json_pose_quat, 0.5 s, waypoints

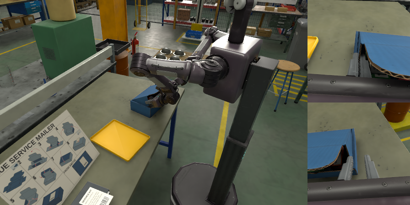R 448 -104 1010, 77 5 -63, 6 -100 0, 24. L 465 153 977, 86 6 -50, 7 -100 1, 2. Base. Camera -204 1014 1742, 48 -66 -58, -80 -60 3
{"right": {"position": [0.448, -0.104, 1.010], "rotation": [0.014, -0.903, -0.026, -0.429], "gripper": 0.024}, "left": {"position": [0.465, 0.153, 0.977], "rotation": [0.015, -0.866, -0.033, -0.499], "gripper": 0.002}, "base": [0.000, 0.000, 0.000]}

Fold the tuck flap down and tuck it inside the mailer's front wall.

{"right": {"position": [0.438, -0.124, 1.090], "rotation": [0.009, -0.973, -0.033, -0.229], "gripper": 0.037}, "left": {"position": [0.465, 0.152, 0.977], "rotation": [0.015, -0.867, -0.034, -0.497], "gripper": 0.003}}
